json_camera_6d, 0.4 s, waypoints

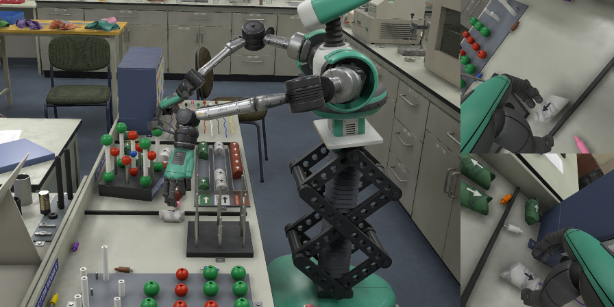R -242 -115 2257, -1 86 51, -99 -8 10, 50, tips 15 14 125, 24 79 125, 6 80 126, -10 40 66, -21 39 60. L -153 118 1619, 3 84 55, 26 -53 81, 51, tips 15 -14 124, 24 -80 126, 6 -80 126, -10 -40 66, -22 -39 59. Base. Camera 1562, 3 -93 -36
{"right": {"position": [-0.242, -0.115, 2.257], "rotation": [-0.126, 0.501, -0.856, -0.992, -0.075, 0.102], "gripper": 0.050, "thumb": [0.015, 0.014, 0.125], "index": [0.024, 0.079, 0.125], "middle": [0.006, 0.080, 0.126], "ring": [-0.010, 0.040, 0.066], "little": [-0.021, 0.039, 0.060]}, "left": {"position": [-0.153, 0.118, 1.619], "rotation": [-0.966, -0.118, 0.228, 0.255, -0.533, 0.807], "gripper": 0.051, "thumb": [0.015, -0.014, 0.124], "index": [0.024, -0.080, 0.126], "middle": [0.006, -0.080, 0.126], "ring": [-0.010, -0.040, 0.066], "little": [-0.022, -0.039, 0.059]}, "base": [0.000, 0.000, 0.000]}

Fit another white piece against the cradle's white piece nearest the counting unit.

{"right": {"position": [-0.241, -0.115, 2.257], "rotation": [-0.126, 0.501, -0.856, -0.992, -0.075, 0.102], "gripper": 0.050, "thumb": [0.015, 0.014, 0.125], "index": [0.024, 0.080, 0.125], "middle": [0.006, 0.080, 0.126], "ring": [-0.010, 0.040, 0.066], "little": [-0.021, 0.039, 0.059]}, "left": {"position": [-0.160, 0.135, 1.596], "rotation": [-0.999, -0.032, 0.003, 0.021, -0.557, 0.830], "gripper": 0.051, "thumb": [0.015, -0.014, 0.124], "index": [0.024, -0.080, 0.126], "middle": [0.007, -0.080, 0.126], "ring": [-0.010, -0.040, 0.066], "little": [-0.021, -0.039, 0.059]}, "base": [0.000, 0.000, 0.000]}
